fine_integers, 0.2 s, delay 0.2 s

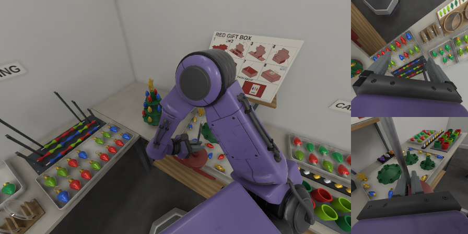R 322 -277 212, -20 -91 -37, -98 21 0, 14. L 475 400 424, 0 0 -100, 21 98 0, 94. Base. Head -28 46. Camera 122 -39 708, 61 -32 -72, -47 -88 0
32238,-27685,21205,12928,-16079,8744,1407,47527,39987,42408,-3278,-31220,61,9400,0,0,0,-4870,8026

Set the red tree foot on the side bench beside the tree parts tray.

40429,-25344,20535,13939,-15457,9392,0,47507,40078,42390,-3277,-31220,73,9400,1,0,2,-4866,8001
